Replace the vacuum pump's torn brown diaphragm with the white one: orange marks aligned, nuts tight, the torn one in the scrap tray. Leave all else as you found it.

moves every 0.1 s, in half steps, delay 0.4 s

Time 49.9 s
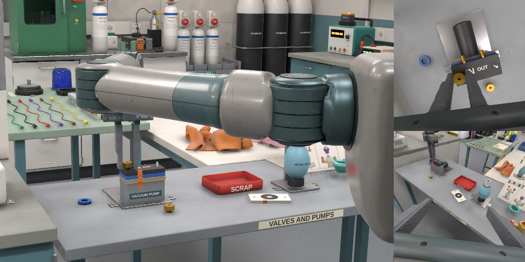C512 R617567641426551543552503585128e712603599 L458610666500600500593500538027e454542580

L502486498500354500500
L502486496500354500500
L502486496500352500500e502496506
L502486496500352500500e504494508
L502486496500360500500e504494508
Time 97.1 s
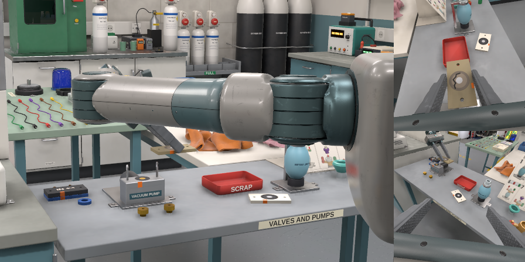C512 R617567641426551543552503585128e712603599 L491600685564570531544499410057e454548579

L589506549
L561504531
hold
hold
hold
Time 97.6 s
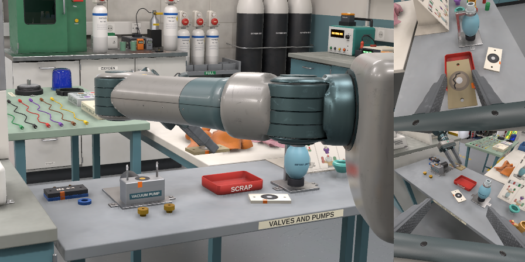C512 R618568641426551543552503585128e712603599 L514603699564570532545499411057e463549592

hold
hold
L518522506
L536550513
L550582521
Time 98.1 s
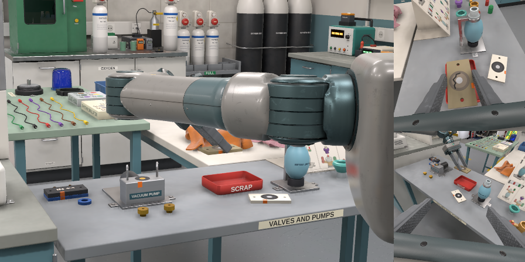C512 R617567641426551543552503585128e712603599 L522604703564570532546499411057e467549597

L552600523
L540606517
L524602508502498500500
L510582502
L504558498
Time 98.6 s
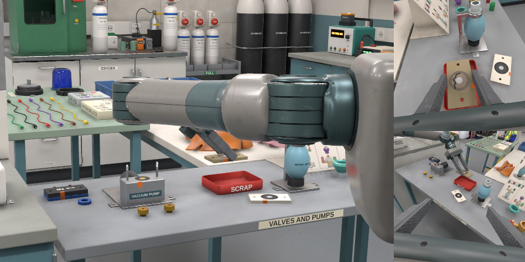C512 R618567641426551543552503585128e712603599 L527612706564570532545499411057e470553599

L502532498
L502514498500500500510
hold
hold
hold
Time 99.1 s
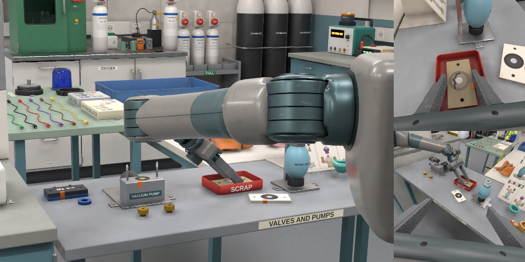C512 R617567641426551543552503585128e712603599 L531630708564569533546500411057e476563603

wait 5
L500500498
hold
hold
hold
L502462498
L502426496500498502500e486454500
L510396488500490502500e466432485
L518394476500478502500e451426471
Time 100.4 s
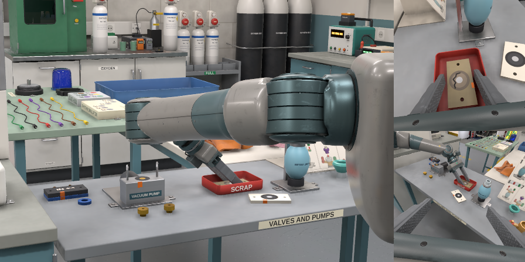C512 R618567641426551543552503585128e712603599 L531631708564569533546500411067e477565603

L527420464500466500500e443430455
L533452455500458500500e449430457
L535476453500456498500e461428465
Re500500500 L533486455500460498500e478426478
L531490457500462498540e490430488
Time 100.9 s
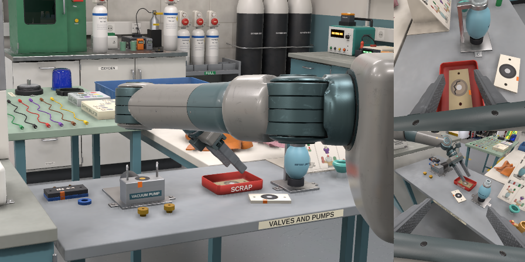C512 R618567641426551543552503585128e712603599 L532617706561570537552500415067e471556600

L527492458500466498540e496450494
L527494460500468498540e494480492
Re500502498 L527494460500468498540e492512490
L529492457500462500540e492540494
Re498502500 L531490453500454500540e498548498
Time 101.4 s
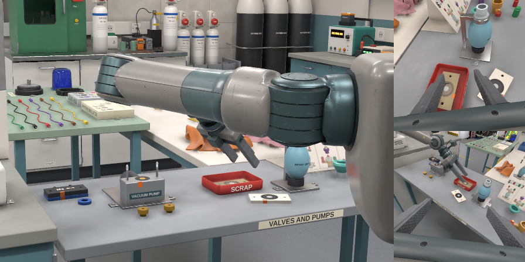C512 R618567641426551543552503585128e712603599 L538613698547570553574501433067e463541593

L533488449502448500535e506544508
L533486447502446498500
L535486445504446498500
L535488443502446498500
L535492441502448500500
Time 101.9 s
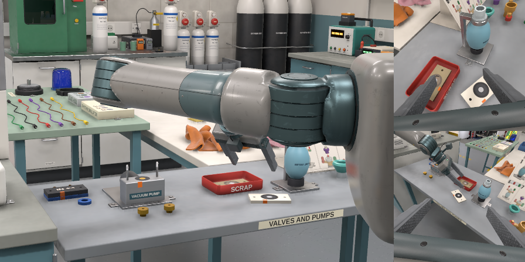C512 R617567641426551543552503585128e712603599 L544612689532571563589500454121e462542590

L533498443502450500500e565520563
L525522456502460500500
L516542472500474500500
L508544484
hold
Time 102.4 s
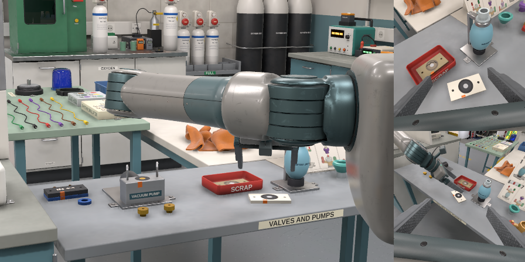C512 R618567641426551543552503585128e712603599 L551611678508570571599500489128e467549597

L500510496
hold
hold
hold
L500518510
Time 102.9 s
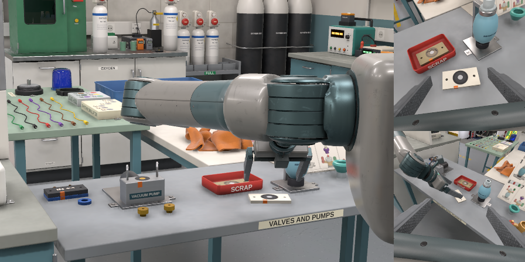C512 R618567641426551543552503585128e712603599 L554617673497570572600500504128e475554604

L498540522
L499560532502500500500e516530508
L499568536e518536508
L499562532
L498550526
L500530516
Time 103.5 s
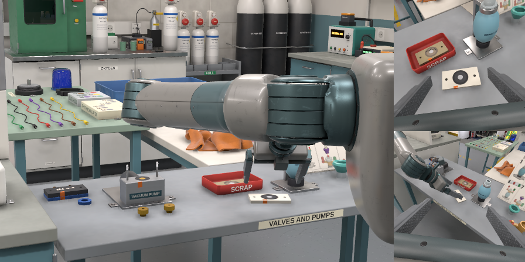C512 R618567641426551543552503585128e712603599 L553620675497570572600500504128e475556604

hold
hold
L500500500500500500460
L500498498500500500460
L500498498500500500460
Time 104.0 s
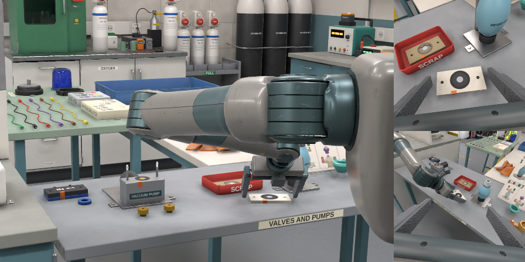C512 R618567641426551543552503585128e712603599 L553631681497569572600500504128e478562605

L500498498500500500490
L500498498500500500490
L500498498500500500490
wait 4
L500464498
L500426498e494456504
L500386500e494434506
L498368498e492422504
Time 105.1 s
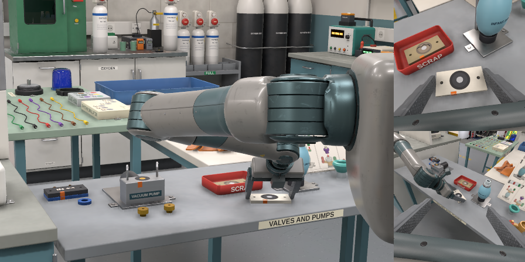C512 R618567641426551543552503585128e712603599 L553632682497569572600500504109e478562605

L484366496500498500500e484424494
L464376495500494500500e472428482
L424410489500490500500
L390446486500486500500
L364472484500482500500
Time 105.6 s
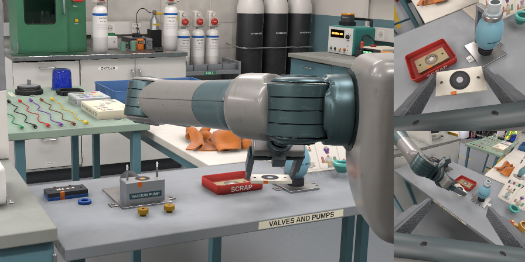C512 R618567641426551543552503585128e712603599 L553615682497569572600500504109e477554605

L354484484500480500500e425490417
L352488485500480500500e431488415
L352488485500480502500
L352490483500480502500
L352490483500480502500
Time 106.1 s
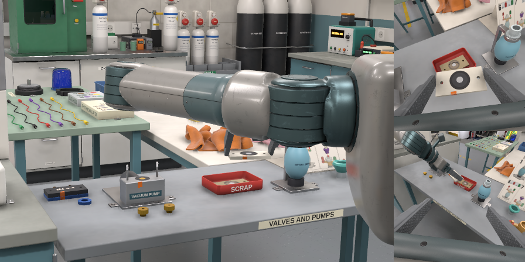C512 R618567641426551543552503585128e712603599 L535601680491569571599500512109e466544596

L352490483502478500500e451498417
L352490483502478500500e457496419
L352488483502480500500e461494421
L354490482500480502500
L360496482500482502500
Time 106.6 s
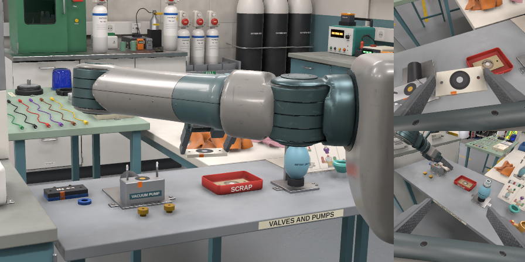C512 R618567641426551543552503585128e712603599 L505599677481569569597500526109e453543578

L374504484500482502500
L412522487
L452532493
L482530496
hold
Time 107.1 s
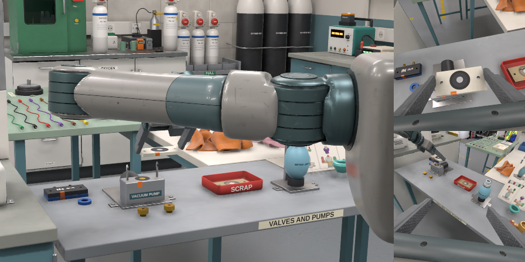C512 R617567641426551543552503585128e712603599 L475598673472569567592500539109e445542561

hold
hold
hold
L504502498500500498500
L504508500
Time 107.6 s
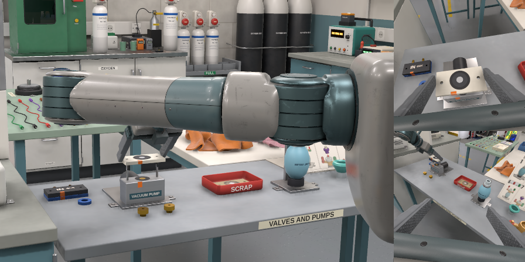C512 R617567641426551543552503585128e712603599 L466603672469569565590500543109e443544556

L504514500502500498500
L502514500
L502510498
hold
hold
hold
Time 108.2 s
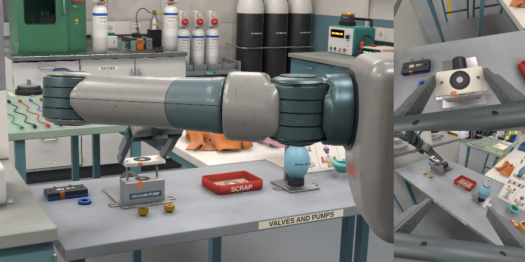C512 R617567641426551543552503585128e712603599 L466605672470569565590500543109e443545556

hold
L502520498
L502540498
L502552498
L502546498e504510512
L502528498e504502512
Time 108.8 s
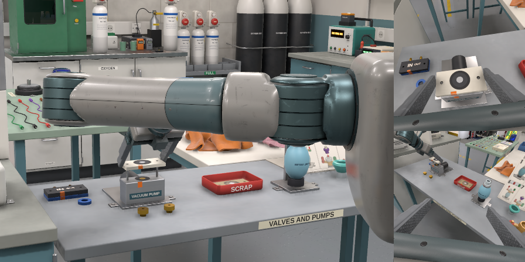C512 R617567641426551543552503585128e712603599 L466607672470569566590499543109e443545556

L502512498500500500517
hold
hold
hold
hold
